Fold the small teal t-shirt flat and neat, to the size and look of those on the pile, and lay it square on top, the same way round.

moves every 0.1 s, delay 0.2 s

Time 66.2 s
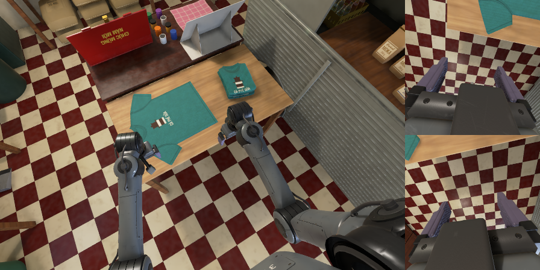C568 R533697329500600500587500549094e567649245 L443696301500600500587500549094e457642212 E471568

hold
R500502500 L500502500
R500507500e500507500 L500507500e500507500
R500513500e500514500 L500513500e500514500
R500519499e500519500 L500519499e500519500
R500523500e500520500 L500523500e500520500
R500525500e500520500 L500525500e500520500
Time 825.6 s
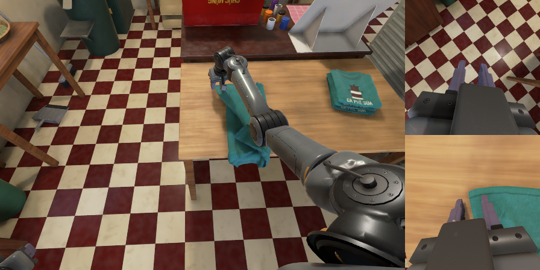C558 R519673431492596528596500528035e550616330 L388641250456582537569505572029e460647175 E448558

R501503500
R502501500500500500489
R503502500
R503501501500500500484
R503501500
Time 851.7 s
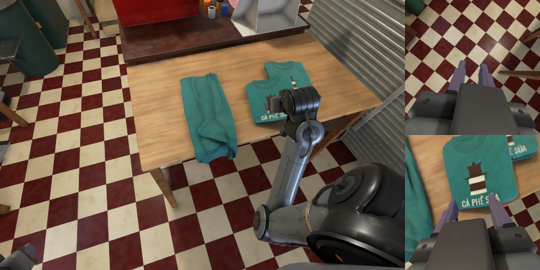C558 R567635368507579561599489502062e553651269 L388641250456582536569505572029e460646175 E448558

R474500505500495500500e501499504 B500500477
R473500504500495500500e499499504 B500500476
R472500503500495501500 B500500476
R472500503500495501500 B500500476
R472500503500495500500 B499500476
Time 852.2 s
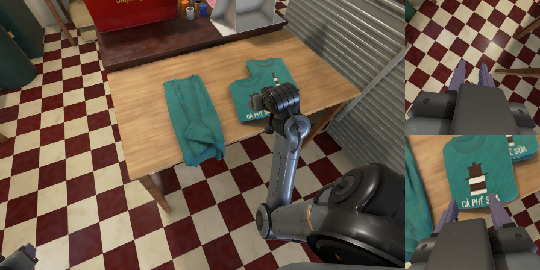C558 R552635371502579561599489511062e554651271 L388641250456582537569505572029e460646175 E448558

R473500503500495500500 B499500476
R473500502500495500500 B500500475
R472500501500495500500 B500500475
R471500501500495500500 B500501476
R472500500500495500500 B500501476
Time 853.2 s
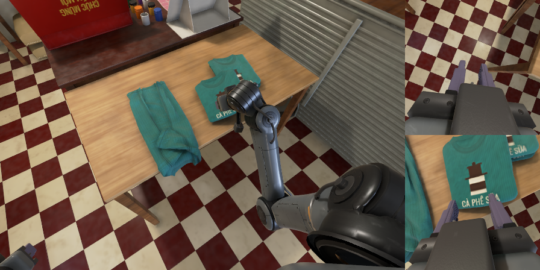C558 R521635372490579561595489530062e556650279 L388641250456582537569505572029e460646175 E448558

R474500498500495500500 B500500477
R475500497500495500500 B500500478
R476500496500496500500e491498505 B500500478
R476500496500496500500e490498505 B500500479
R476500496500495500500e493498506 B500500479
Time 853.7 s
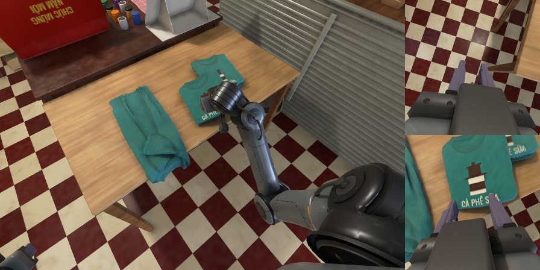C558 R507635370485579560592489537062e554648284 L388641250456582537569505572029e460646175 E448558

R477500496500496500500e495498506 B499500480
R479500496500496501500e495498505 B499500481
R480500496499496500500e495498505 B500500481
R480500495499496500500e495498505 B500500482
R480499496500496500500e495498504 B500500483
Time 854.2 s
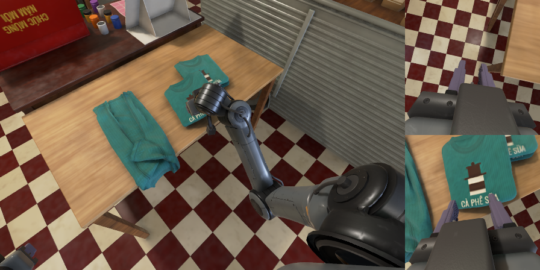C558 R494635368481579558589489544062e551647287 L388641250456582536569505572029e460646175 E448558

R482500495500497500500e495498504 B500501483
R483500495500497500500e495498504 B500501484
R483501495500497500500e495498503 B500500485
R484500495500497500500 B500500486
R486499496500497500500 B500500487
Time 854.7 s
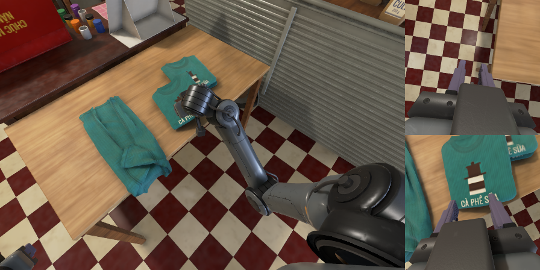C558 R484635365477579557586489550062e548646290 L388641250456582536569505572029e460646175 E448558

R487500496500498500500 B500500488
R487501495500498501500 B500500489
R489500496500498501500 B500500490
R490500497500498500500 B500500490
R491500497500498500500 B499500491
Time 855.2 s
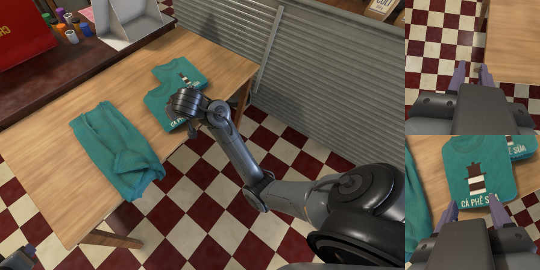C558 R477635363474579556584489554062e547645291 L388641250456582537569505572029e460646175 E448558

R493500497 B499500493
R494500497500499500500 B500500494
R494500498 B500500495
R495499499500499500500 B500500496
R497500499500499500500 B500500497
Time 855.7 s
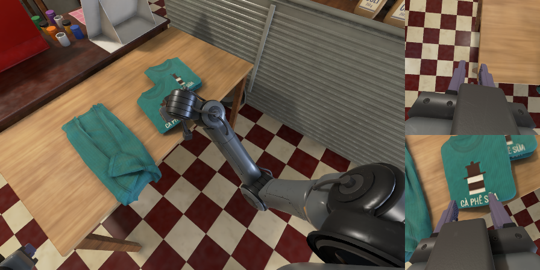C558 R472635361473579555582489556062e545644292 L388641250456582537569505572029e460646175 E448558

R498500499 B500500498
hold
R499500500
hold
hold
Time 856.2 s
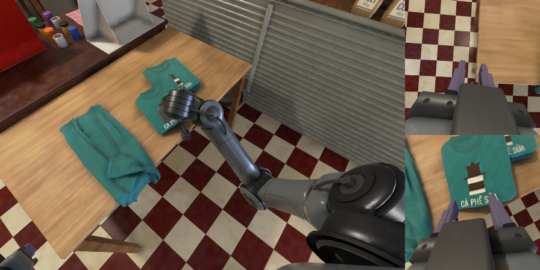C558 R471635361472579555582489556062e545644292 L388641250456582537569505572029e460646175 E448558

hold
E511500
E536500
E566500
E588500
E590500
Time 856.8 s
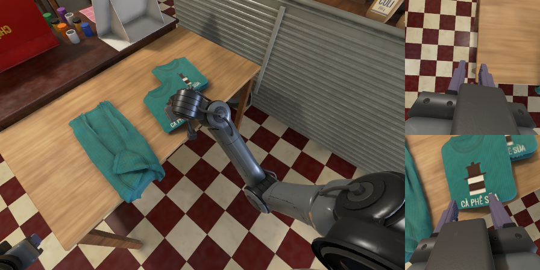C558 R488635364480579558588489546062e552644286 L391641264461582542578505563029e453646181 E455558

E569500
hold
hold
hold
hold
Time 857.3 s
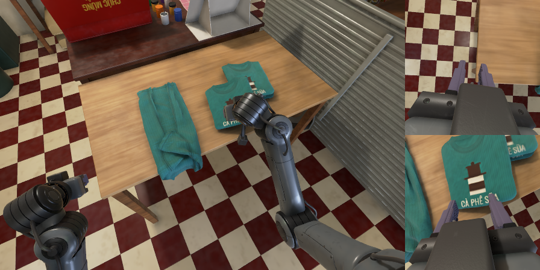C558 R532635361500579561598489514062e567644266 L408641299477582553594505534029e439646200 E475558

hold
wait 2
R501500500501499499500
R502500499501498499497
R503500498502497498500
R503500498503496497500
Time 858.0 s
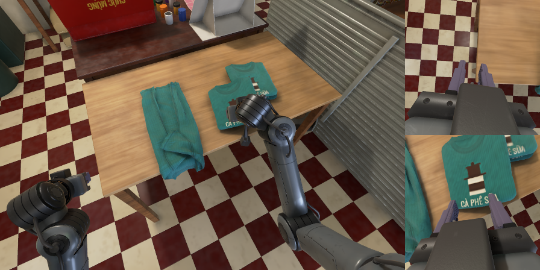C558 R534635360500578562598488515062e568644266 L408641300477582553594505533029e439646200 E475558

R504500498503495496500
R504500497504494496500
R505499496505492495500
R506500496505491494500
R507500496506491494500
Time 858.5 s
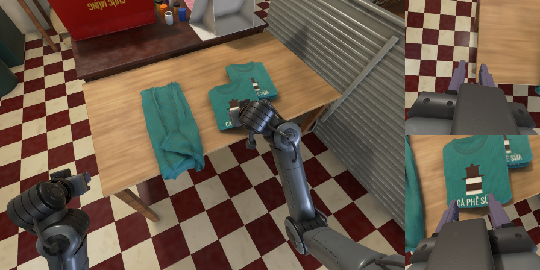C558 R536635359499574568595479524059e575645263 L408641300477582553594505533029e439646200 E475558

R507501496507490493496
R508501496507490493500
R508501496507490493495
R506500496507489493500
R506501496506489493500
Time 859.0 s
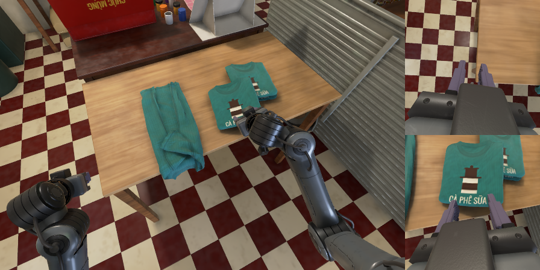C558 R540635357495565576585463537054e594642261 L408641300477582553594505533029e439646200 E475558

R506502496506490493500
R505502495507490493500
R506502495507489493500
R506502496506489493496
R504503496506489493500
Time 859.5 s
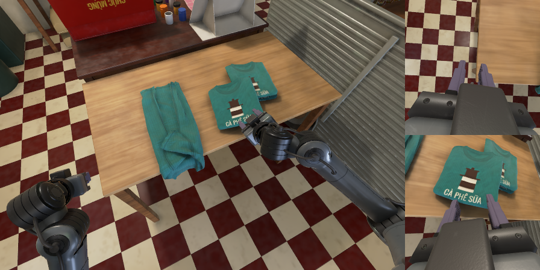C558 R543636354487555582570446547054e627619266 L408641300477582553594505533029e439646200 E475558

R503503495507489493500
R505502496509491490500
R507502497510493487500
R507502497511494486500
R505503497511494486500
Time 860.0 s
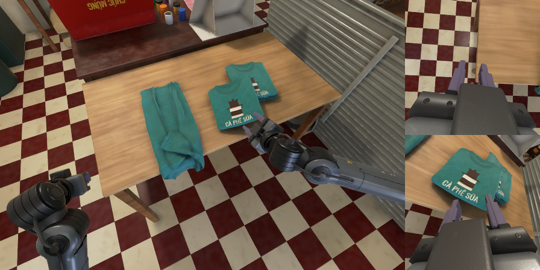C558 R546638352481546587549428549050e638599269 L408641300477582553594505533029e439646200 E475558

R506504497511494486500
R506504498511494486500
R506505498511494485500
R505506497511494485497
R505507496511494486500
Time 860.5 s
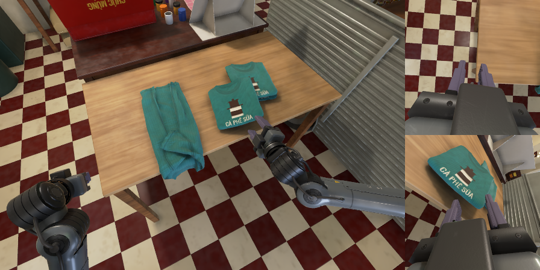C558 R549640350481533592521409537050e637604268 L408641300477582553594505533029e439646200 E475558

R504507496511493486500
R504508497511493485500
R503508497511494486500
R503507497510494487500
R502507497509494488500
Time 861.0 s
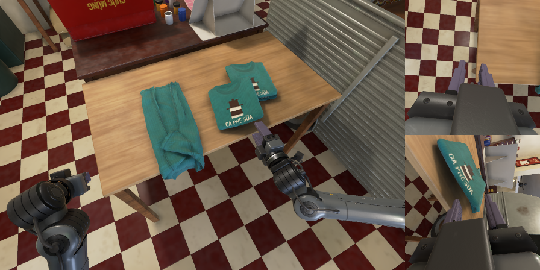C558 R551644348476519595491402517047e637607265 L408641300477582553594505533029e439646200 E475558

R502507498508495489500
R502506498507496491500
R502505498505497493500
R501504498504498494500
R500503499504498495500
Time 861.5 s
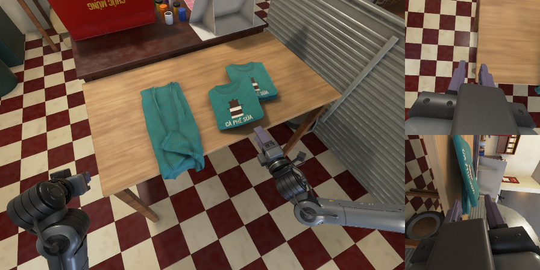C558 R552648346470510595471404501047e637608263 L408641300477582553594505533029e439646200 E475558

R500503499503498497500
hold
R501500500500500499500
hold
hold
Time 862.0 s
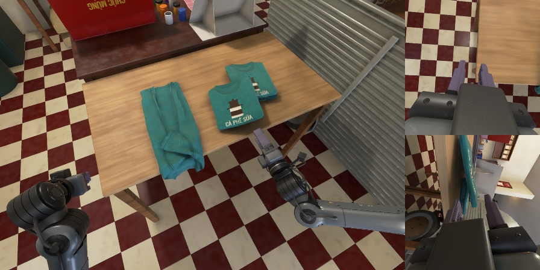C558 R552649346469508595466406497047e637608263 L408641300477582553594505533029e439646200 E475558

R499501503
R499501507
R498502511
R498502514500500500497
R498502516
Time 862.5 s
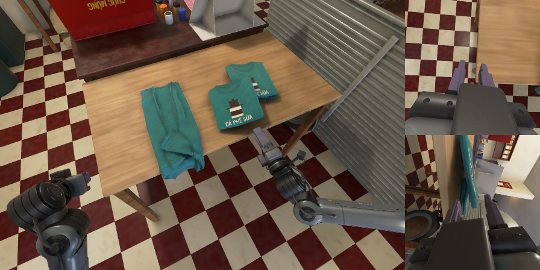C558 R552649349469508595466406497047e636609264 L408641300477582553594505533029e439646200 E475558

R497502517
R497502516
R498501516
R498501515
R497501515
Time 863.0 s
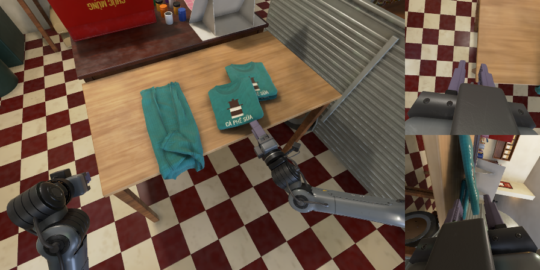C558 R551650358469508595466406496044e633611266 L408641300477582553594505533029e439646200 E475558

R497501515
R498500514
R498500513
R498500512
R498500508
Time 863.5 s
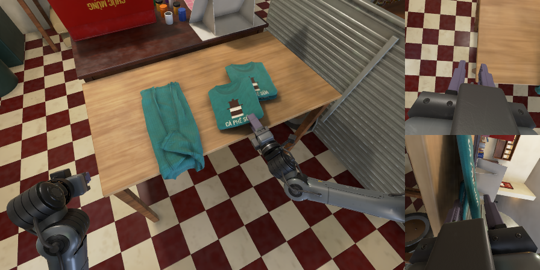C558 R549651366469508595466406497044e631613268 L408641300477582553594505533029e439646200 E475558

R499501505
hold
R500500501
R500499500500500500482
hold
R500500500
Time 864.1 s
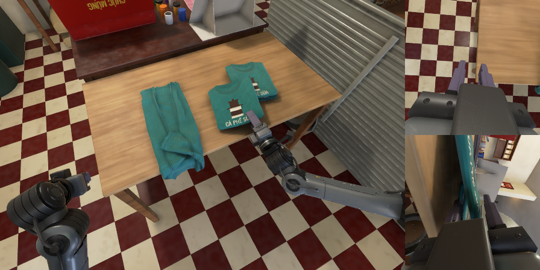C558 R549651369469508595466406497044e630613269 L408641300477582553594505533029e439646200 E475558

hold
hold
hold
R500500500500500500474
hold
